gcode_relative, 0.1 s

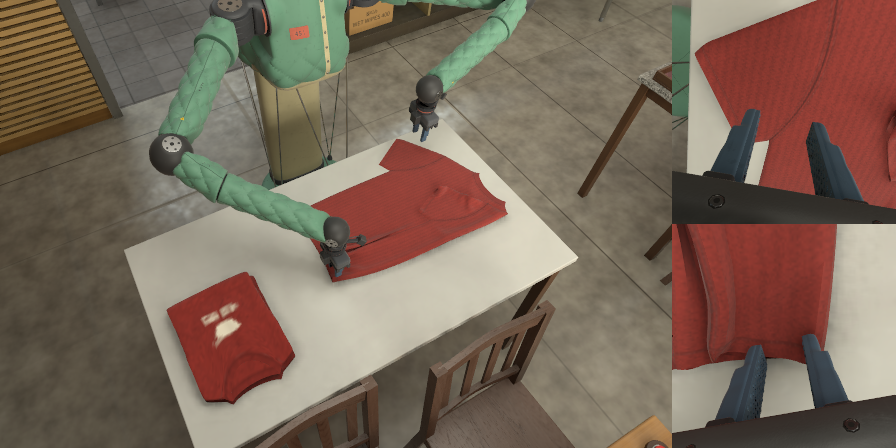R 819 -252 37, -2 0 -100, 100 3 -2, 31. L 521 241 151, -6 0 -100, 100 3 -6, 40. Base. Camera 1572 -616 1430, -53 26 -81, 46 89 -1

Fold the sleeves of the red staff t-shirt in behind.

T1 G91 G1 X0.4 Y0.4 Z-6.5
T2 G91 G1 X-9.0 Y-0.5 Z-5.7 A-0.1 B-0.5 C0.0 S36.8
